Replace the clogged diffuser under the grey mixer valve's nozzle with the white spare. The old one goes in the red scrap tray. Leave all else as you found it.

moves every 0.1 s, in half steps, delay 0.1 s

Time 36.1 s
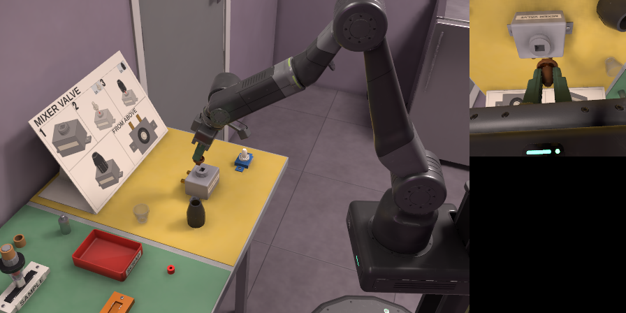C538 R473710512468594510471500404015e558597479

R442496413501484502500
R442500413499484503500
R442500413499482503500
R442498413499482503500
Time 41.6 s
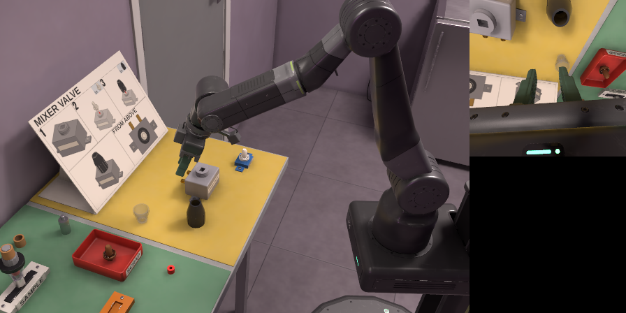C538 R471702496466594505491503400032e564593474

R576500579501516497505
R578500578499516498500
R579502580499518498503
R577504581500520500500
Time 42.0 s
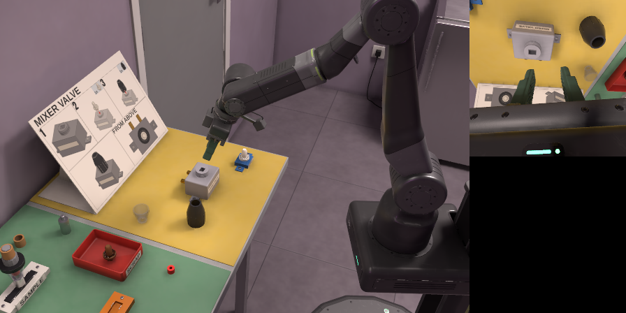C538 R487702513468594509479502402040e573590479

R576506579500522500500
R578508578499522498500
R576510579499522498504
R572518579498522501500
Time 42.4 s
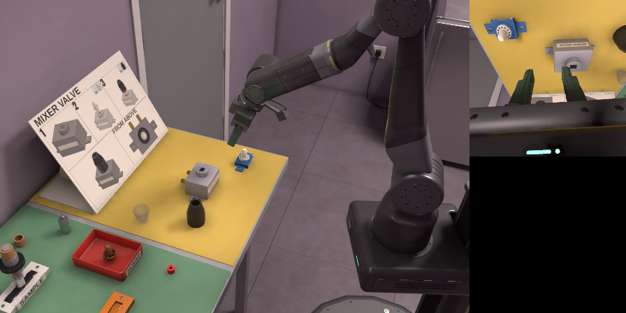C538 R504704530470594513464501407044e580588483

R564530578498520501500
R540554565499516498500
R515570548501510497500
R500562527502506499500
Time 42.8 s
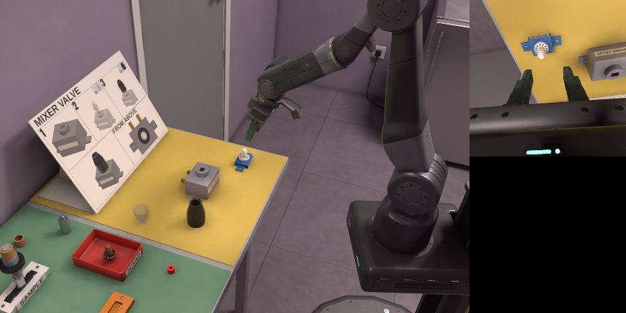C538 R513715544471595515453500412044e574591492

R494540512
R496516502
R499504498
hold
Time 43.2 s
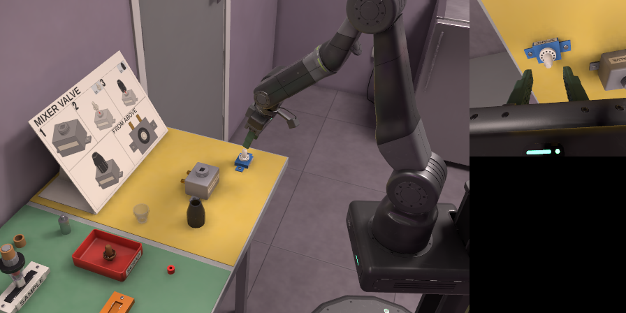C538 R512721546471595516452500412044e570593494

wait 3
R501498497
hold
R501498497
hold
hold
R496514502
R491530504500498500492
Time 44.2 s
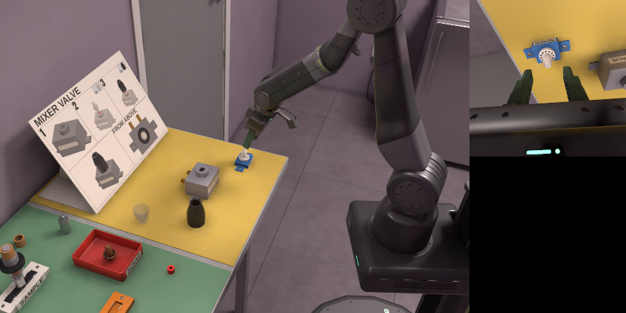C538 R512722546471595516452500412044e569594495

R486546507
R482552509500498500488
R486548507
R491534504
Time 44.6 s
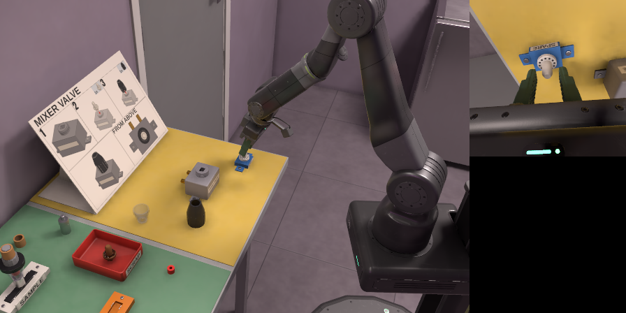C538 R508732548472595515453500411032e560600500

R496516502
hold
hold
R501498497501500502468
R501498497
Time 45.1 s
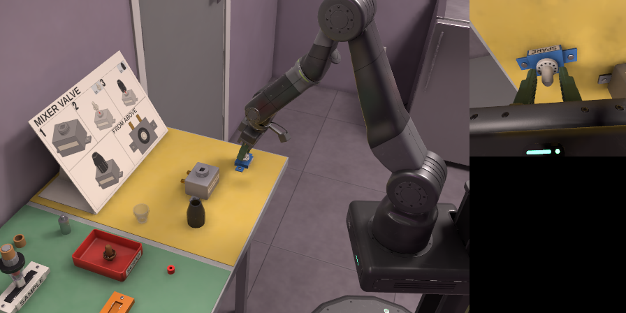C538 R508735548471595515453500412032e558601502

hold
hold
hold
hold
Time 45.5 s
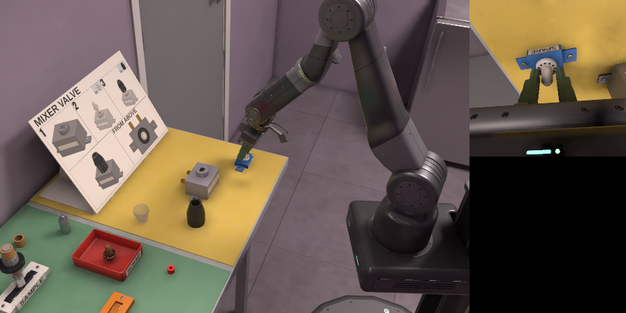C538 R508734548471594515453500411015e558601501

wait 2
R502492499
R502486499
R502480499
R502476499
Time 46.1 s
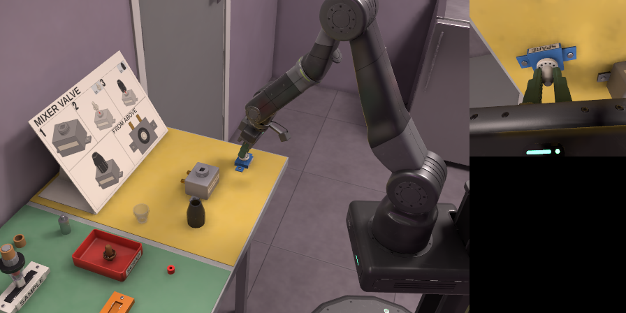C538 R508733548471594515453500411015e559600501

R501462497
R501444497
R499422494
R492408488
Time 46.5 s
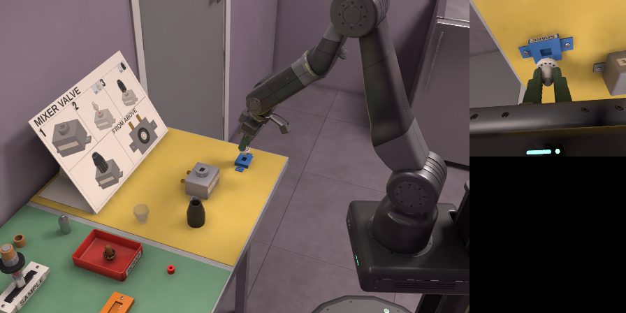C538 R508723548471594515453500412015e567595496

R472418469
R451440448
R434468432
R428488424
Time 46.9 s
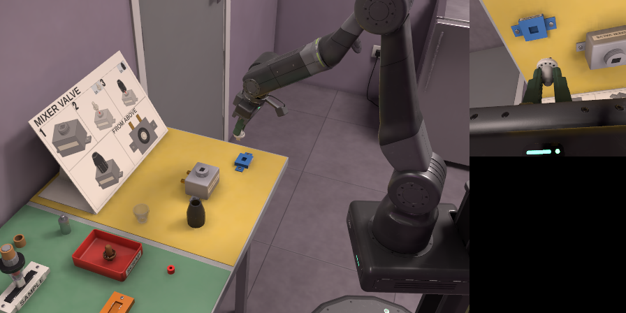C538 R500707540471594516453500412015e571591488

R427498422498500501500
R428500424
R436514433
R447526446
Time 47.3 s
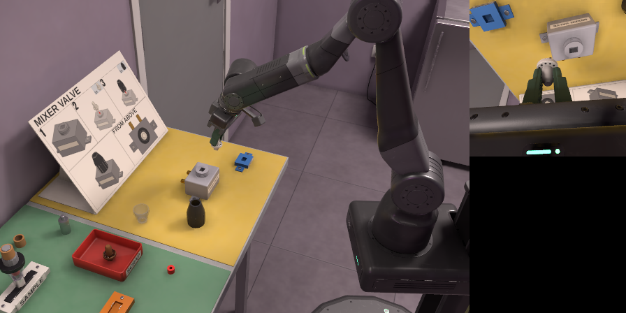C538 R483707524471595515453500412015e563594482

R469532468
R490530489
R504516498
R504504498500502500500
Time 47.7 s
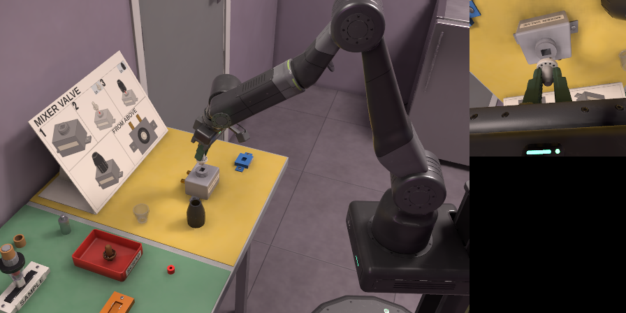C538 R477714519471595515453500412015e557597482

hold
hold
hold
R501502502500496500500
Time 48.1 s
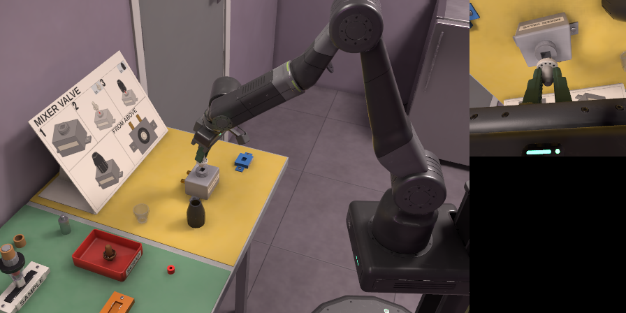C538 R477714518471595515452500412015e557597482

R501508502499494498500
R500510500
R502508499
R502508499
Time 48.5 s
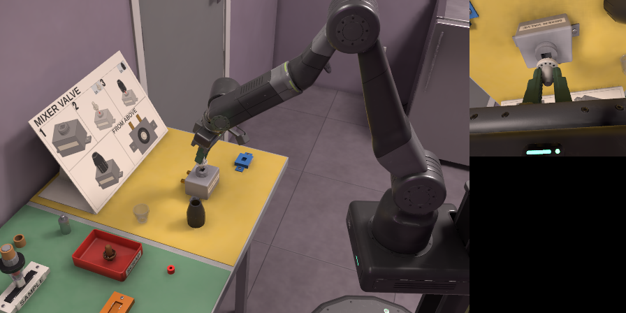C538 R477716519472595514455500411015e556598482

R504508500
R502510499
R502510499
R502508499
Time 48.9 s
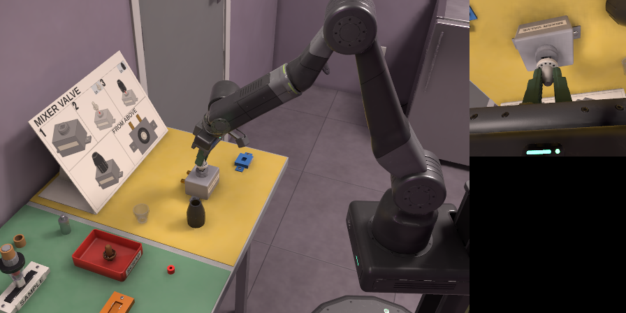C538 R477718519472595514455500411015e554599482

R502508499
R502510499
R502508499
R502508499
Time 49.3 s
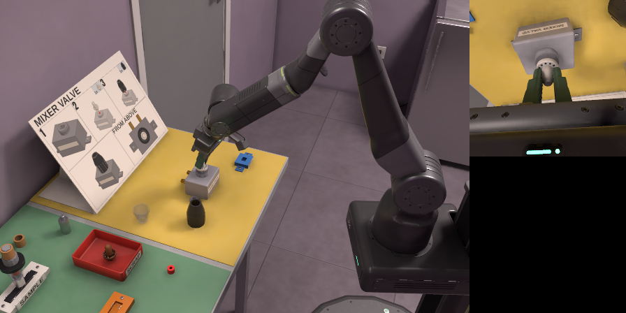C538 R477721519472595514455500411015e553600483

R502508499
hold
hold
R502502499500500500521
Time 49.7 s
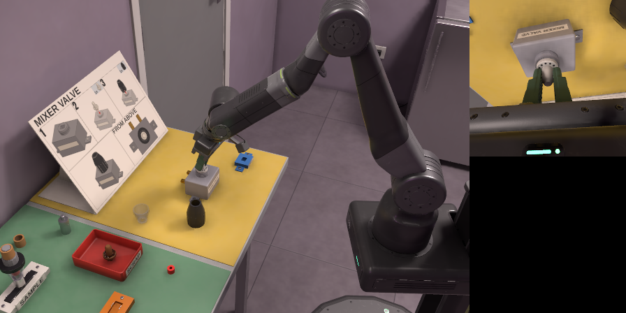C538 R477722519472595514455500411015e552600483

hold
hold
hold
hold
hold
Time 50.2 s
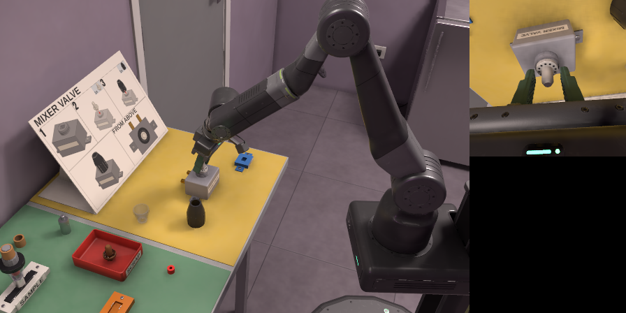C538 R477722519472595514455500411036e552600483

R502490499
R502478499
R502458495501492497503
R503438488504480494500
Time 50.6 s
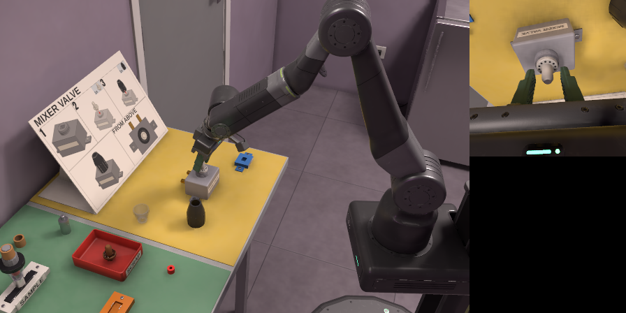C538 R477719519472595514455500411036e555598482

R501440475508460489509
R500468462513434485500
R498492454515418480512
R499502452515412480500
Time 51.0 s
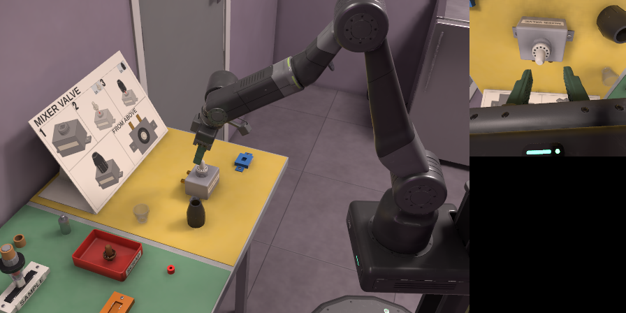C538 R477710513476597511492510401051e558596479

R501504451513410480507
R501506451511410481500
R501504451509412482507
R501504451507410483500
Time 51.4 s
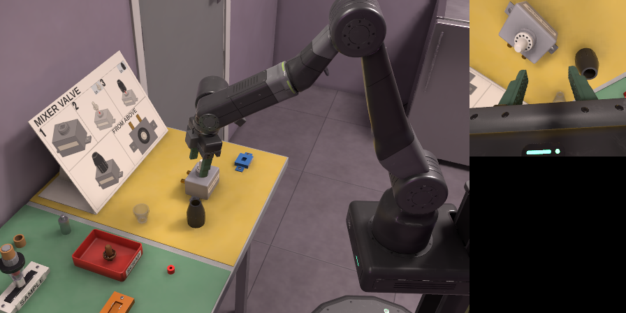C538 R476711502485599507557515419065e556598476

R501504453504410485507
R499504452502410486500
R500504453502412486505
R501504455500416487500
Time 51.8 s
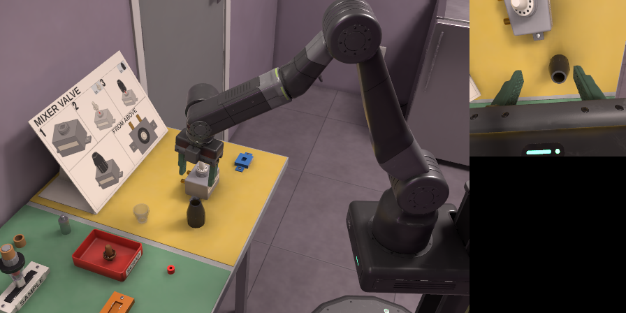C538 R476712491494600503596507474078e552599472

R500502464497432490500
R499502476497454495500
R503502488498474496500
hold
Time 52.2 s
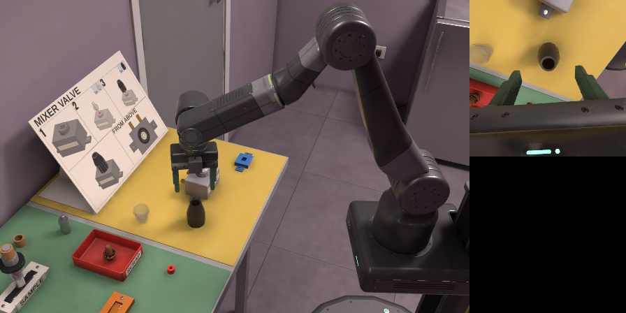C538 R475713485500600500598500519078e550601470

R502498499500498500503
hold
hold
hold
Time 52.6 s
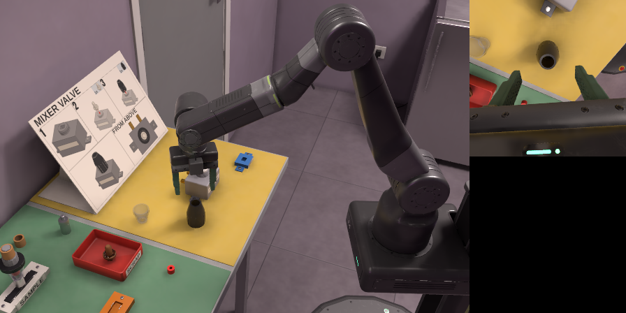C538 R476713484500600500598500521080e550601470

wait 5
R503498501
hold
hold
hold
R503510501500500500497
R503526501500500500494
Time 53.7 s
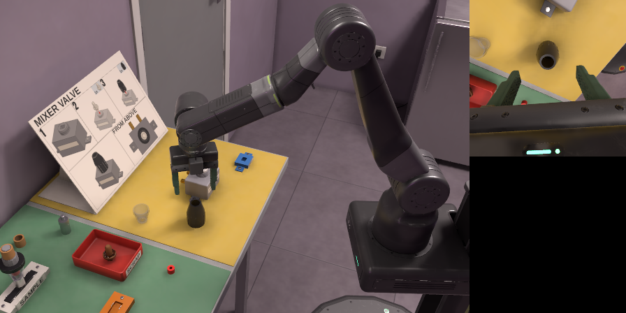C538 R476713484500600500598500521081e550601470

R501548502
R503564501498502501488
R502574499
R502572499500500500496
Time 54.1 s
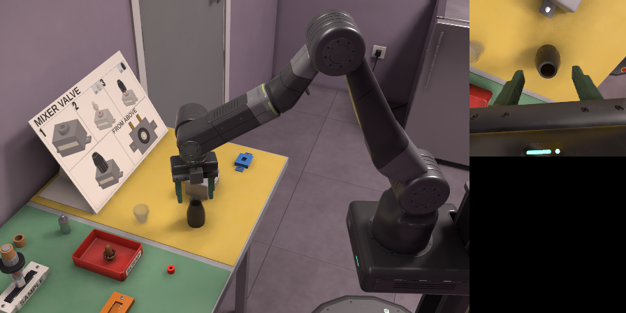C538 R476725485500600500598500520069e543606470

R502562499
R503548501
R503536501
R502526499
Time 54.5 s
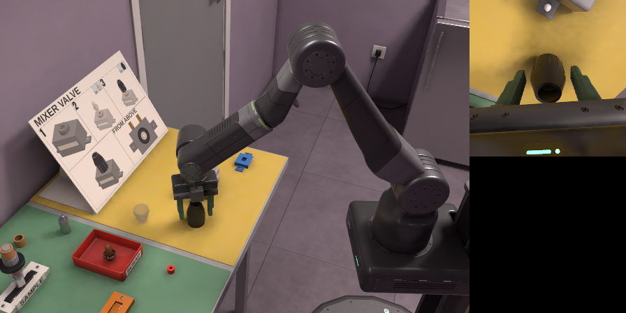C538 R476738485500600500598500520065e536611470

R502512499
R502502499501500502497
hold
hold
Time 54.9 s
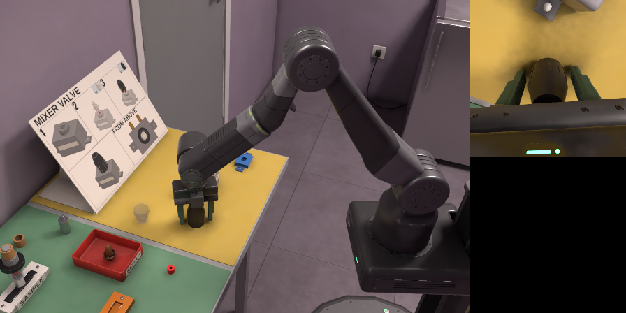C538 R476740485500600500598500520065e535612470

R501498502500500500460
R501498502500500500460
R502498499500500500490
R502500499500500500490
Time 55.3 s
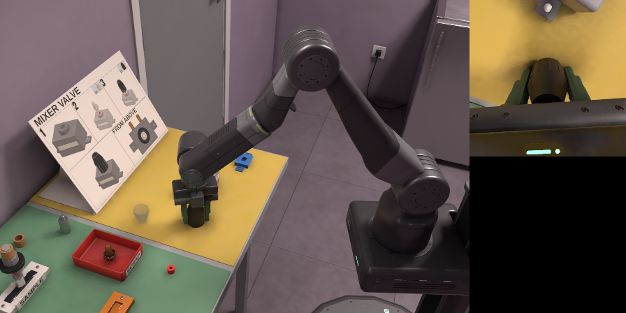C538 R476740485500600500598500520046e535612470

R502498499500500500490
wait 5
R503484501498494501500
R503466501498484501500
R503438501500470500500
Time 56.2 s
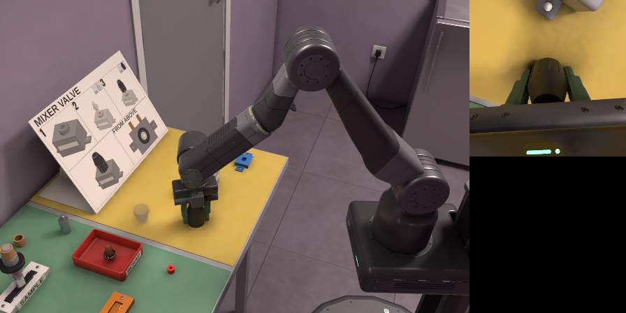C538 R476738485500600499597500524046e537610470

R501414502502458499500
R501398506500450500500
R504398518500444500500
R507412546500444500500
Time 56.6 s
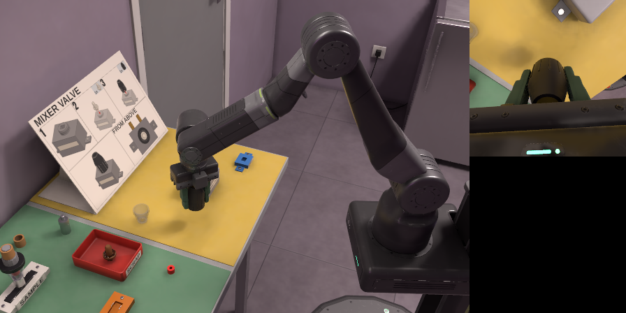C538 R476719486500600500584500554046e548602471

R506432573500448500500
R507462592500456500500
R510486602500464500500
R510502602500470500500
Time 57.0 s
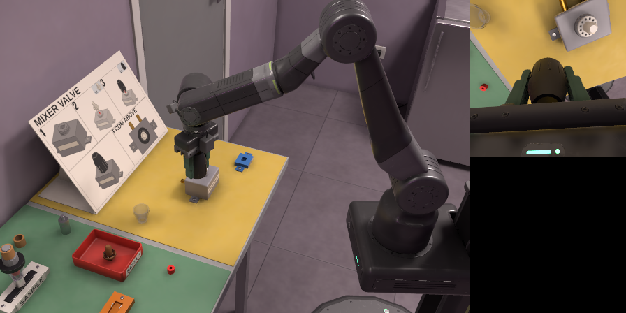C538 R477708502500600499559500581046e552600479

R508512590502474499500
R507522555503484501500
R504526522501492502500
R504518503
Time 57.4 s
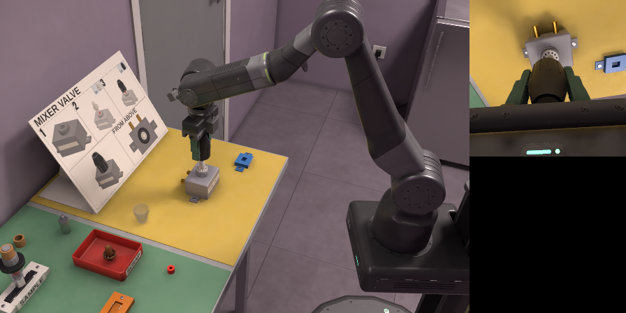C538 R478711518500600500546500589046e549602486

hold
hold
hold
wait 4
R499506498
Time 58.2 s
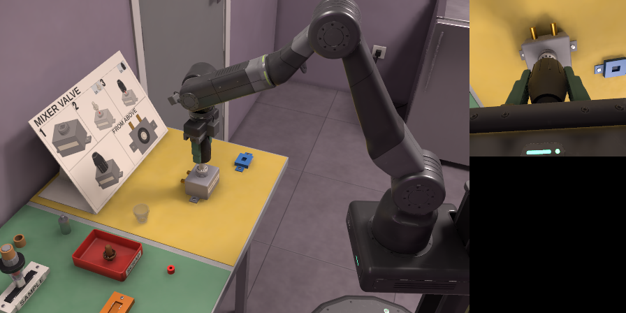C538 R479713518500600500545501589046e549603486

R499516498502500499500
R499526498
R502530499
R504528498
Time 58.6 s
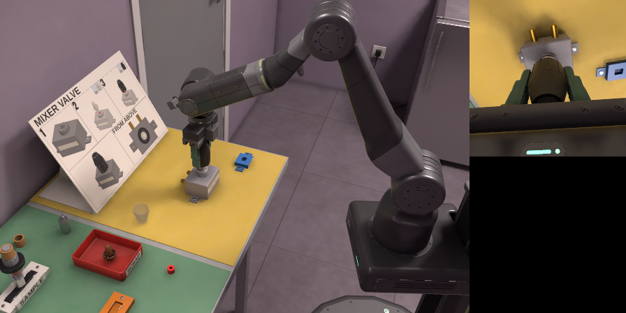C538 R478718518500600500545500589046e546605486

R504522498
R502516499
R502514499
R502510499
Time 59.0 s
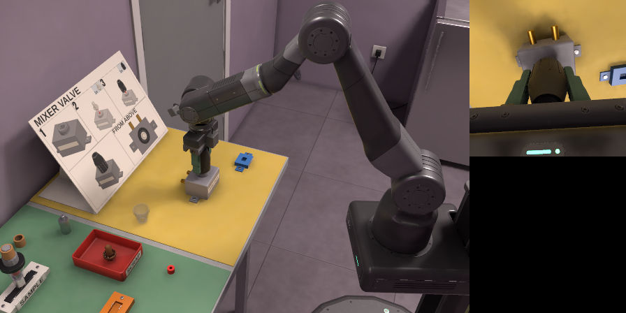C538 R478722518500600500545500589046e544606487

R502508499
R502506499
R502506499
hold
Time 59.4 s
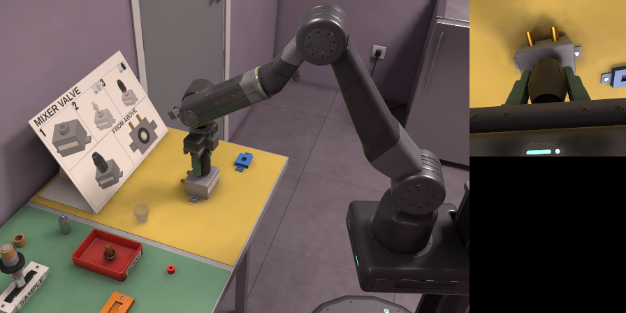C538 R478724518500600500545500589047e543607487

hold
R501500497500546500500
R501500497500590500500
R501502497500606500500
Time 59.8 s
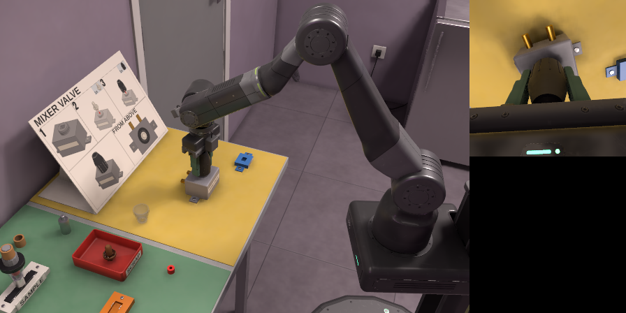C538 R478724518500600500571500570046e543607487

R501502497500608500500
R501502497500610500500
R501502497500610500500
R501502497500608500500
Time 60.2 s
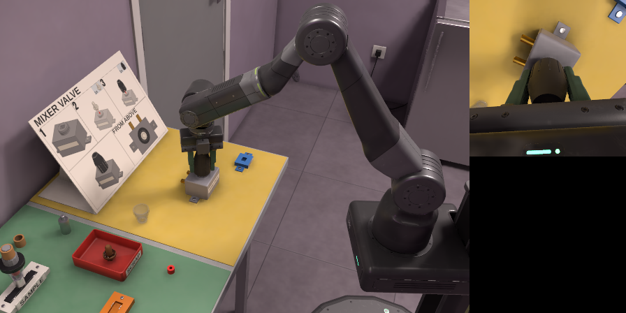C538 R478724518500600500600500497046e543607487

R501502497500608500500
R501502497500608500500
R501502497500608500500
R501502497500608500500
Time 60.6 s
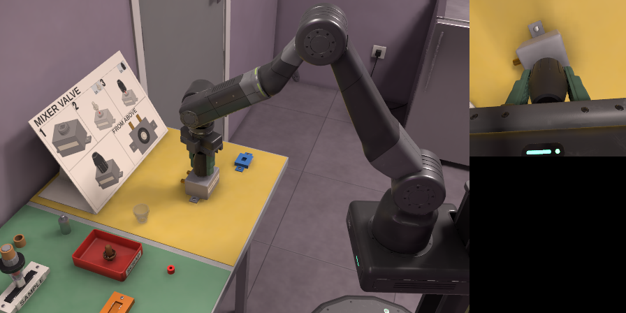C538 R478725518500600500567500426046e543607487

R501502497500610500500
R501502497500610500500
R501502497500608500500
R501502497500608500500
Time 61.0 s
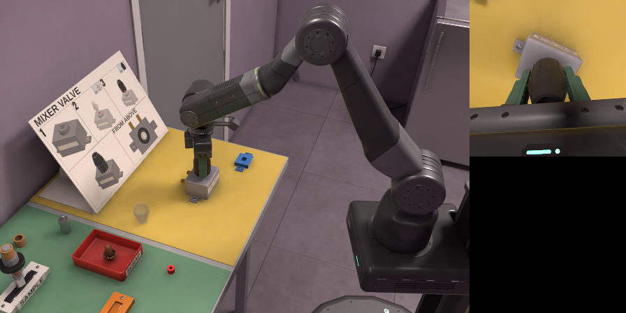C538 R478725518500600500492500400046e543607487

R501502497500608500500
R501502497500608500500
R501502497500610500500
R501502497500610500500
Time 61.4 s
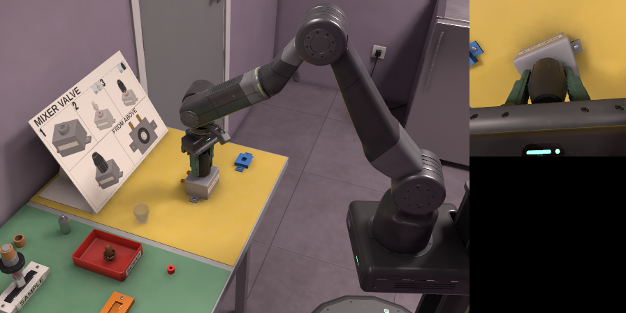C538 R478725518500600500422500437046e543607487

R501502497500608500500
R501502497500608500500
R501502497500608500500
R501502497500608500500
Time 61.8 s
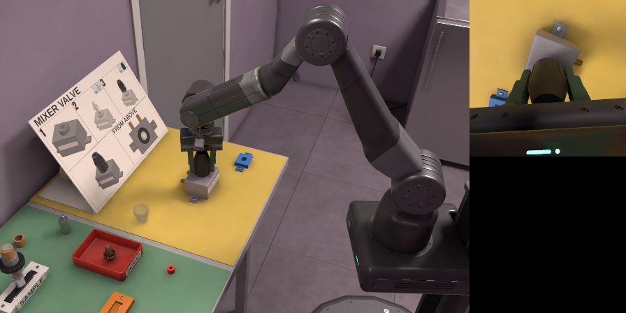C538 R478725518500600500401500512046e543607487

R501502497500608500500
R501502497500610500500
R501502497500610500500
R501502497500608500500
